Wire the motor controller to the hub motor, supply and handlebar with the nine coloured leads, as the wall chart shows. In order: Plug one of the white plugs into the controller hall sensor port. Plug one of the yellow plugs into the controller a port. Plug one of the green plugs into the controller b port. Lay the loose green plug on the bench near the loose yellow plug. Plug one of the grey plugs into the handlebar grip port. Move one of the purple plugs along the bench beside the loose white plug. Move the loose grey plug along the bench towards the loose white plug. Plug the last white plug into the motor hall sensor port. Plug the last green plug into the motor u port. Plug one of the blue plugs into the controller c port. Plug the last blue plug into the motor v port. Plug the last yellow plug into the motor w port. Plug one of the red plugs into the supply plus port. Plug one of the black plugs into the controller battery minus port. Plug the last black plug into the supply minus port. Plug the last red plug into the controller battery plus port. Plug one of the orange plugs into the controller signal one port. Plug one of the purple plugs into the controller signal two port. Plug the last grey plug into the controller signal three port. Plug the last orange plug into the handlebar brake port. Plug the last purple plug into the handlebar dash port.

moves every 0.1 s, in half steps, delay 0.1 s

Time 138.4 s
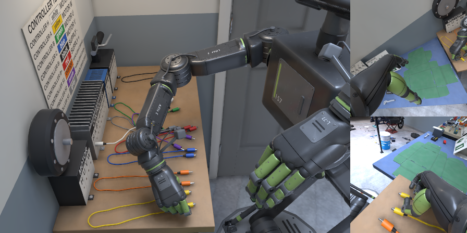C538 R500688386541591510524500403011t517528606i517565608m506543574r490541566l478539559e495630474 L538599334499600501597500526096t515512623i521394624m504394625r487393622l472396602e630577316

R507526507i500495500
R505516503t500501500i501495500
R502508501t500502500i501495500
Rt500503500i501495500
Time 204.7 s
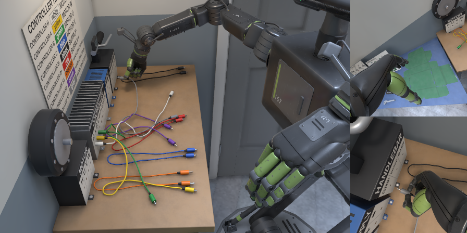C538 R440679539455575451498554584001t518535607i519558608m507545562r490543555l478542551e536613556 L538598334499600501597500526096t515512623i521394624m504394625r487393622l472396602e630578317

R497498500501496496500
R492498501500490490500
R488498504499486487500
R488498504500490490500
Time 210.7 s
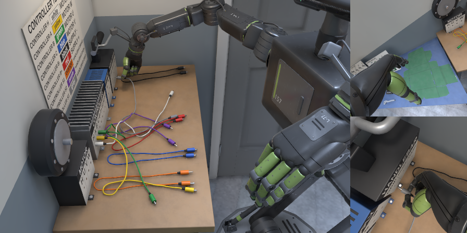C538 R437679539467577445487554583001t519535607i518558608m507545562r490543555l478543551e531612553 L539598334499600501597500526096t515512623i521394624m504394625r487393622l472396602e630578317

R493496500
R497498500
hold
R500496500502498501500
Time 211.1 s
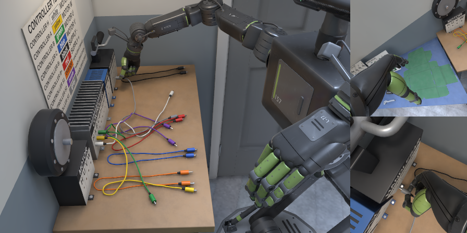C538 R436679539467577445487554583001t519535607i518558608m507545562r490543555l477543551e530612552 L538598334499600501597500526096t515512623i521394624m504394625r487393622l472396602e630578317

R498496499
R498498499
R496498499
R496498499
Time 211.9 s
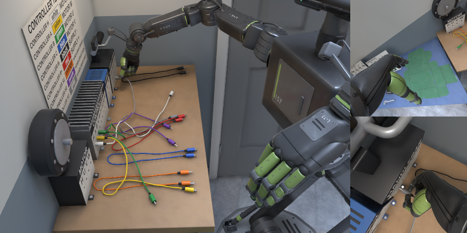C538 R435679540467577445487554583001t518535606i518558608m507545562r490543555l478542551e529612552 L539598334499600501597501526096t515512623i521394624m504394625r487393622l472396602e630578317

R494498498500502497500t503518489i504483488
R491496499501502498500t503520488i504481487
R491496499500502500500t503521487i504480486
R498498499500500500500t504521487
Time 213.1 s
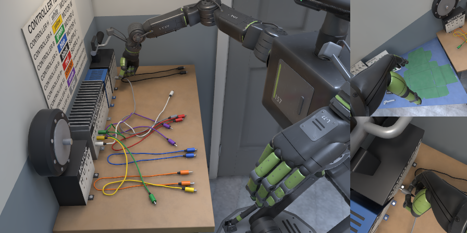C538 R435679539468577446489554583001t517535606i518557608m507545563r490543555l478542551e528612551 L539598334499600501597501526096t515512623i521394624m504394625r487393622l472396602e630578317

R506496499
R514496498
R520498499500500497500t503519488i504482487
R520498499500500493500t503515492i503486490m500500499l500501500
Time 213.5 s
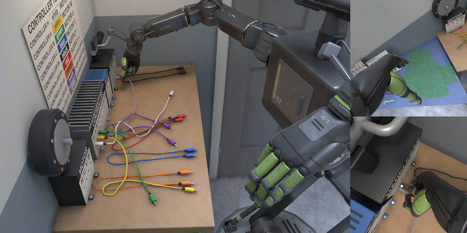C538 R437679539468578446489554583001t518535606i518557608m507545563r490543555l478542551e530612552 L538598334499600501597500526096t515512623i521394624m504394625r487393622l472396602e630578317

R518496498500500490500t502510495i502490494l500501499
R518496498500500490500
R517498500501498491500
R517500500501498491500l501499501
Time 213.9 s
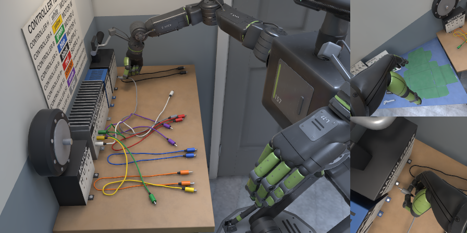C538 R441679539474580446493554584001t518535607i518557608m507545562r490543555l478543550e530612553 L538598334499600501597500526096t515512623i521394624m504394625r487393622l472396602e630578317

R512500501
R506498499
hold
hold
hold
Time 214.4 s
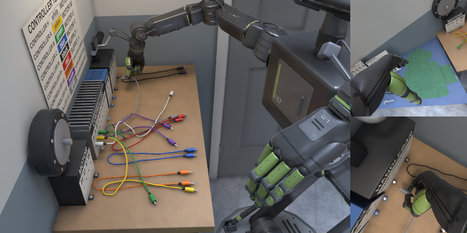C538 R442679539476580446494554584001t518535607i518557608m507545562r490543555l478542551e531612553 L538598334499600501597500526096t515512623i521394624m504394625r487393622l472396602e630578317

hold
R500498500
R497498500499500502500
R493500500499498504500
R490502500500498507500
R490500500500498507500
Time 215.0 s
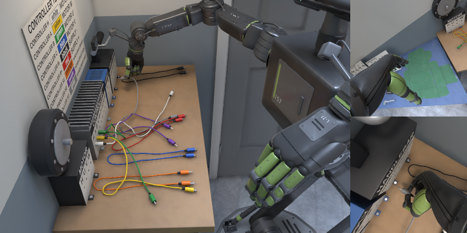C538 R441680539474580445492555583001t518535607i518557608m507545562r490543555l478542551e530612553 L538598334499600501597500526096t515512623i521394624m504394625r487393622l472396602e630578317

R490498500501498506500
R491498499
R491500499
R488498499
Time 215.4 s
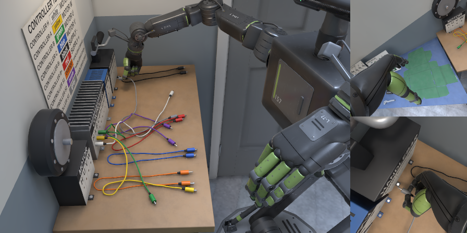C538 R438680539473579445490554583001t518535607i518557608m507545562r490543555l478542551e529612552 L538598334499600501597500526096t515512623i521394624m504394625r487393622l472396602e630578317

R488498499
R491498499
R493498500
hold
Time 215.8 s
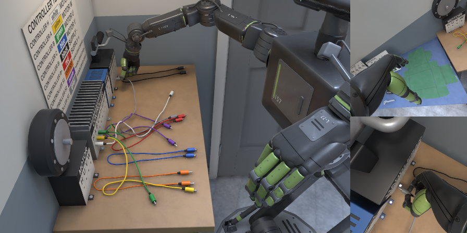C538 R436680539473579445490554583001t518535607i518557608m507545562r490543555l478542551e527612551 L538598334499600501597500526096t515512623i521394624m504394625r487393622l472396602e630578317

hold
R498498499
R497496500
R496496499
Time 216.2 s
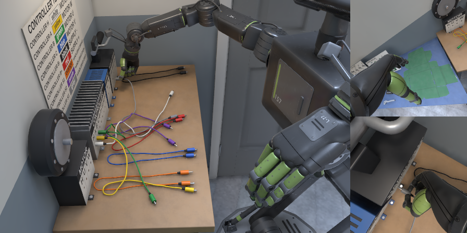C538 R435680539473579445490554583001t518535607i518557608m507545562r490543555l478542551e526612550 L538598334499600501597500526096t515512623i521394624m504394625r487393622l472396602e630578317

R497498500
R498498499
R498498499
R497498500498502499500
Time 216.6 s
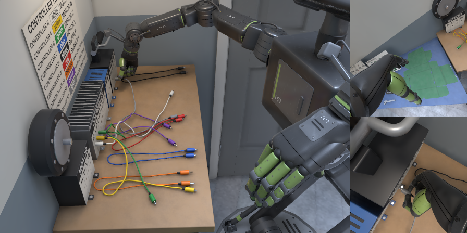C538 R435680539473579445490554583001t518535607i518557608m507545562r490543555l478542551e526612550 L538598334499600501597500526096t515512623i521394624m504394625r487393622l472396602e630578317

R497498500
R497498500501502498500m500500501
R496498499501504498500t502513493i503488492
Rt502515492i503486491
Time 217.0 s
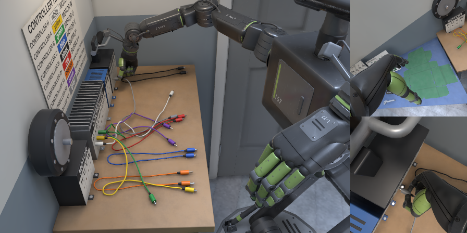C538 R434680539473579446492554584001t518535607i518557608m507545562r490543555l478542551e524611549 L539598334499600501597500526096t515512623i521394624m504394625r487393622l472396602e630578317

R496498499t503517490i504484489
Rt503519489i504483488
R494496501t503521487i504481486
hold
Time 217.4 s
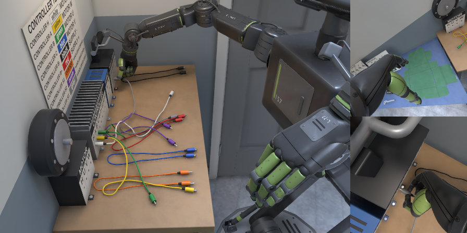C538 R434680539472579446493554584001t518535607i518557608m507545563r490543555l478542551e524611548 L539598334499600501597501526096t515512623i521394624m504394625r487393622l472396602e630578317

hold
Ri504481485
hold
R496496499
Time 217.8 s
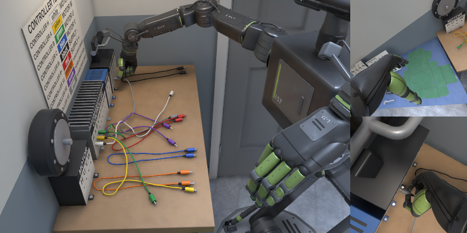C538 R434680539472579446493554584001t517535606i519557608m507545563r490543555l478542551e524611548 L539598334499600501597501526096t515512623i521394624m504394625r487393622l472396602e630578317

hold
hold
hold
hold
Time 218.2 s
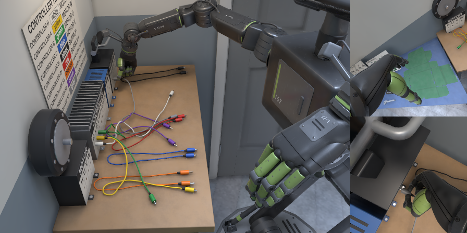C538 R433680539472579446493554584001t517535606i519557608m507545563r490543555l478542551e524611548 L539598334499600501597500526096t515512623i521394624m504394625r487393622l472396602e630578317

R496498499500502500500
R494498498
R491496499500502500500
R488496499500502500500
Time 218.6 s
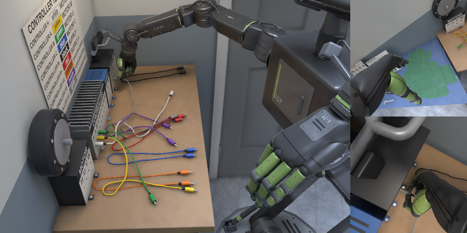C538 R433680539472580446494554584001t517535606i519557608m507545563r490543555l478542551e523611547 L539598334499600501597501526096t515512623i521394624m504394625r487393622l472396602e630578317

R487496498500504500500
R485496497500504497500
R485496497500506497500
R481496496500506497500
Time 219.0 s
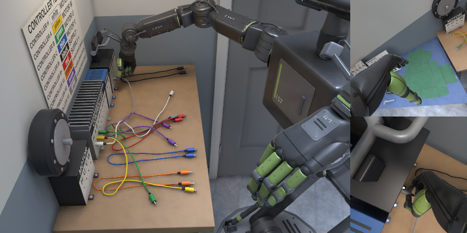C538 R432680539472580447498555584001t516535606i518557608m507545563r490543555l478542551e521611546 L539598334499600501597501526096t515512623i521394624m504394625r487393622l472396602e630578317

R481496496
R479496495500502500500
R479496495500502500500
R479496495500502497500
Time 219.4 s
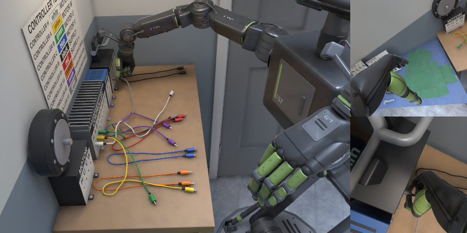C538 R431680539472581448501554584001t515535606i518557608m507545563r490543555l478542551e519611544 L539598334499600501597501526096t515512623i521394624m504394625r487393622l472396602e630578317

R481496496500502500500
hold
R487498498499498504500
R493498500499494504500
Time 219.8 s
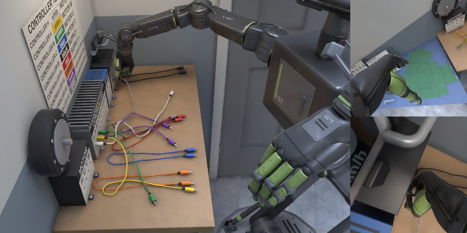C538 R431680539471581448502554584001t514536606i518558608m507545563r490543555l478542551e518611544 L539598334499600501597501526096t515512623i521394624m504394625r487393622l472396602e630578317

R500498500498492506500
R504500501498490506500
hold
R501498498502498501500
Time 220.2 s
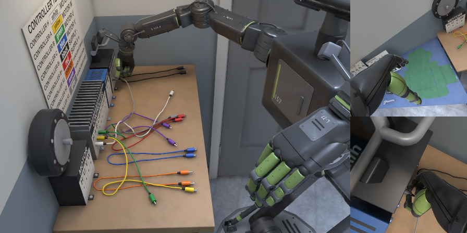C538 R431680539472579446496555583001t516535606i519558608m507545563r490543555l478542551e521611546 L538598334499600501597500526096t515512623i521394624m504394625r487393622l472396602e630578317

hold
hold
R500498500t503516491i503485490
R502494501t501506497i501494497
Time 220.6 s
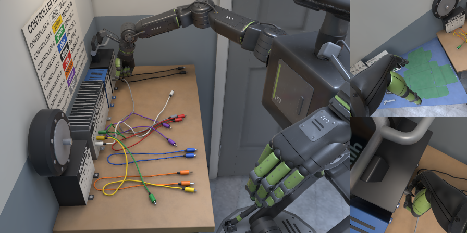C538 R431680539471580447496554584001t516535606i519558608m507545563r490543555l478542551e521611546 L538598334499600501597500526096t515512623i521394624m504394625r487393622l472396602e630578317

R509480509t500499500i500501500
R522464511t500497500i500503500
R543452491503506502500t500496500i500503499
R562450461506512502500t500498500i499504500m500499504r500498504l500499503
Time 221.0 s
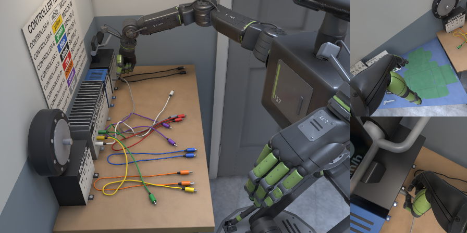C538 R435674540470580448497554584005t516533606i519560608m507545563r490543555l478542551e527610550 L538599334499600501597500526096t515512623i521394624m504394625r487393622l472396602e630578317

R568464428512516501500t501499500m500498507r500499503
R567484405514522500500m500498507r500498506l501498506e514490508
R565496391516526502500m500500506l500499504e490486493
R563498390519528501500m500500505l500500502e471478479
